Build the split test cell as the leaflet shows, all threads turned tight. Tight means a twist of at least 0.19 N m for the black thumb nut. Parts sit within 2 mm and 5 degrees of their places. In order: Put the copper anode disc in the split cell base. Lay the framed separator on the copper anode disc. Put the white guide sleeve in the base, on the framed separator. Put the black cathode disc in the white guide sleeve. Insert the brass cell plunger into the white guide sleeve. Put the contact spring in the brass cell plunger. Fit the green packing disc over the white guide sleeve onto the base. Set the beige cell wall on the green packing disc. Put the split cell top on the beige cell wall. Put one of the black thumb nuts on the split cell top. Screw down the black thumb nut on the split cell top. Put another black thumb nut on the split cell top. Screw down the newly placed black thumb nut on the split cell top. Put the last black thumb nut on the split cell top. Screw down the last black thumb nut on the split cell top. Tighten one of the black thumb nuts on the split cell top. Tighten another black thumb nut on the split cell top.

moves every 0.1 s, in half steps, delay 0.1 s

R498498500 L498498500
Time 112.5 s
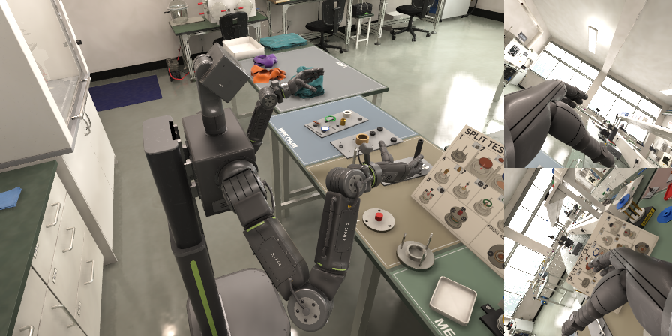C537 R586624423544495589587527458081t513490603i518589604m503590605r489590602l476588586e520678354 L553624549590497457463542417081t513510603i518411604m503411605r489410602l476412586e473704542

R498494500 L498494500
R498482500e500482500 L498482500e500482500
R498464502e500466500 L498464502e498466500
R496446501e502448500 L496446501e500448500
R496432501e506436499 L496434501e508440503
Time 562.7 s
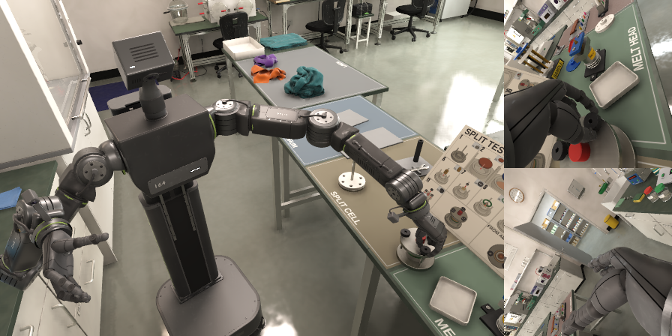C537 R423610337598495482484527405081t513490603i518589604m503590605r489590602l476588586e338663380 L606689397500600500421500561006t502475605i523449606m506462562r492465555l482467550e544630471

L500500502t496498500i504500500
Lt494501499i505498500
Lt496502499i503496500
Lt502505500i497494500
Lt510508500i490492500
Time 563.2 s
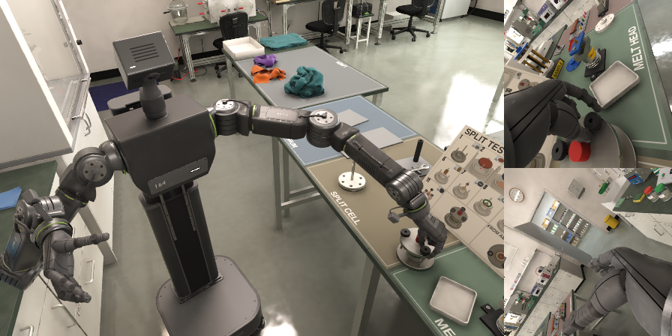C537 R423610337598495482484527405081t513490603i518589604m503590605r489590602l476588586e338663380 L606689397500600500421500561009t497476604i527446606m506462562r492465555l482467550e544630471

Lt515507500i486493500
Lt513503500i488497500
Lt508497499i494504499
Lt503489498i499512498
Lt501484497i502516497
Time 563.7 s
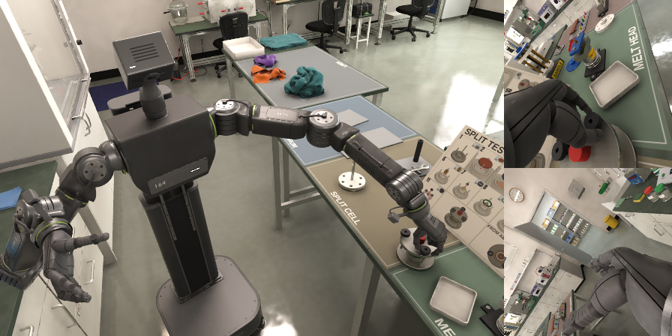C537 R423610337598495482484527405081t513490603i518589604m503590605r489590602l476588586e338663380 L606689397500600500421500562013t513479604i512444605m506462562r492465555l482467550e544630471

Lt497486497i502514497
hold
Lt497486496i503514495
Lt497485496i504514495
Lt497484496i504514495
Lt498483497i504515496
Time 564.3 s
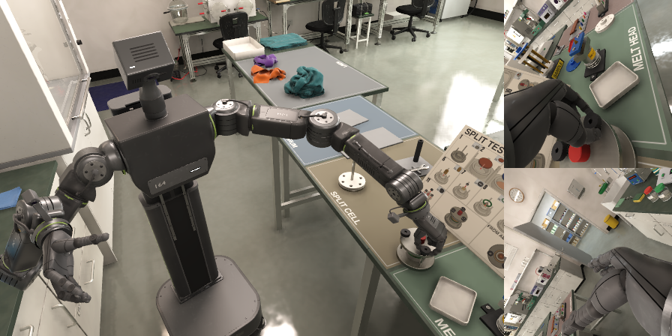C537 R423610337598495482484527405081t513490603i518589604m503590605r489590602l476588586e338663380 L606689396500600500421500561011t509478604i515446605m506462562r492465555l482467550e544630471

Lt499482497i503515496
Lt500482497i501515496
Lt502482497i498515495
Lt496497500i503502500
Lt495500500i505499500
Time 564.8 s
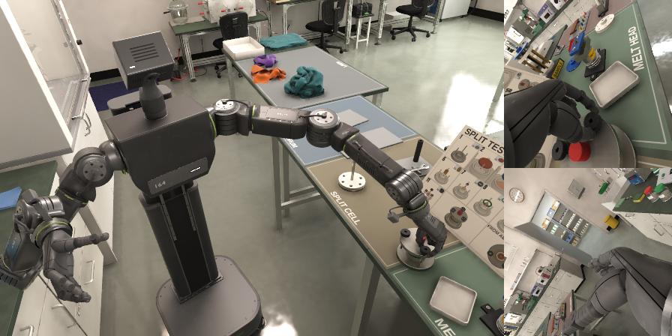C537 R423610337598495482484527405081t513490603i518589604m503590605r489590602l476588586e338663380 L606689397500600500421500561006t501474605i523450606m506462562r492465555l482467550e544630471

Lt496501500i505498500
Lt500504500i500495500
Lt507507500i493493500
Lt514508500i487493500
Lt515506500i487495500
